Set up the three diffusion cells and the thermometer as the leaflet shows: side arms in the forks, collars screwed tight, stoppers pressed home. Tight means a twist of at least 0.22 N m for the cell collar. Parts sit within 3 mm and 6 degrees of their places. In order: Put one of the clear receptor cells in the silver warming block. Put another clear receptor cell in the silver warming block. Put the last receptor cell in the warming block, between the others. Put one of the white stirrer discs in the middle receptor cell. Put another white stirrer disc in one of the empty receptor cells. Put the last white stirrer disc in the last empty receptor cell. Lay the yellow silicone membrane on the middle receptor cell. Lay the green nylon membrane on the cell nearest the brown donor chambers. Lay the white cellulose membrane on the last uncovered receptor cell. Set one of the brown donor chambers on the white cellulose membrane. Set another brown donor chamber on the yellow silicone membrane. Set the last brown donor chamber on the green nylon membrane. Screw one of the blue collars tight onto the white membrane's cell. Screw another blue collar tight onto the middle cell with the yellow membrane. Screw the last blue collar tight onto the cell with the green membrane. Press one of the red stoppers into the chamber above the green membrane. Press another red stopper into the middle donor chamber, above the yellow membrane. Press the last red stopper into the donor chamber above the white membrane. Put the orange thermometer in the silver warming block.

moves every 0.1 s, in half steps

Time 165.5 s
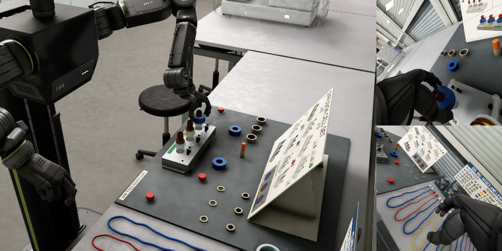C533 R431644400500600500599500484042t513512605i520566605m505567605r492533555l482533550e334612406 L514676541500600500422500437055t513495604i520427605m505427605r491466555l482468550e496584584

Lt500496500i500504500m500503500
Lt500494500i500506500m500505500
Lm500505500
Lt500495500i500505500m500505500
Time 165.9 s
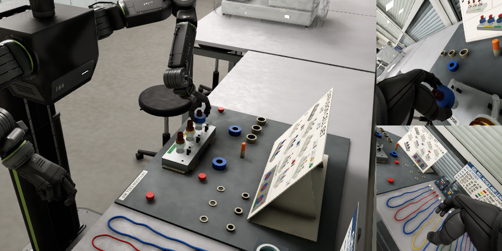C533 R431644399500600500599500484042t513512605i520566605m505567605r492533555l482533550e334612406 L514676541500600500422500437046t513490604i520432605m505431605r491466555l482468550e496584584

Lt500496500i500505500m500505500
Lt500501500i500505500m500505500
Lt500498500i500501500m500501500
Lt500488499i499503500m500503499r500500499l501499499
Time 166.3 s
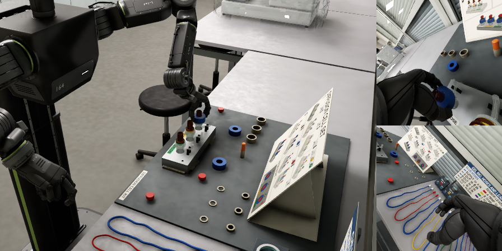C533 R431644399500600500599500484042t513512605i520566605m505567605r492533555l482533550e334612406 L514676541500600500422500437044t513491604i520435605m505434606r491466555l482468550e496584584

Lt501478497i499506499m500506498r500500497l501500498
Lt502475495i499510498m500510497
L499500502500510500500t502478495i499511498m500511497l501500498
L499500502500548500500t502477495i499513498m500513497r500500498l501500498
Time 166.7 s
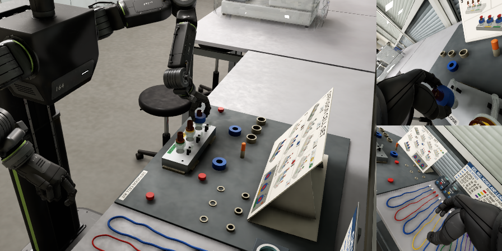C533 R431644399500600500599500484042t513512605i520566605m505567605r492533555l482533550e334612406 L514676541500600500421500439040t513487604i520434605m505434605r491466552l483467547e496584584

L499500502500588500500r500500498e473508575
L497500501499622502500t501477495r500500498l500500498e452526617
L496500501499638502500e430548649
L494502500500644500500r500500498l500500498e410564661
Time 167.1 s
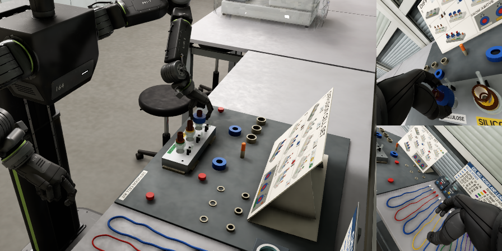C533 R431644400501600500599499484042t513512605i520566605m505567605r492533555l482533550e334612406 L514676541498600501400498493040t513487605i520435605m505435605r492466550l482467545e491586597

L496502501498648499500e397576650
L495502502498648499500e400568626
L496502505496646499500r500499498l500499499
L498500506496634499500e450520550
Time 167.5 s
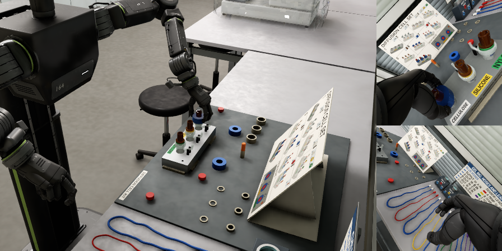C533 R431644400500600500599500484042t513512605i520566605m505567605r492533555l482533550e334612406 L513677541498600503424496564040t512487605i520435605m505434605r492466548l482467544e478596617

L501500504494620498500e475506523
L501500504494608498500e496508505
L502500505494604498500e509516493
L501500503496606501500
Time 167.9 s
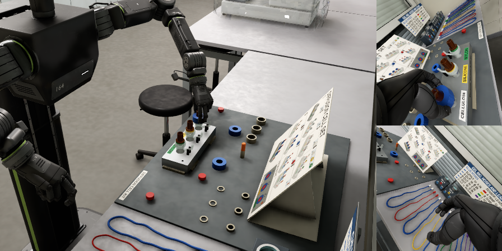C533 R430644399500600500599500484042t513512605i520566605m505567605r492533555l482533550e334612406 L514677541500600502471498596040t513487605i520435605m505434605r492465548l482466543e475597620

L500500500496614501500
L500500500497626503500
L498500499497636503500
L498500499497644503500
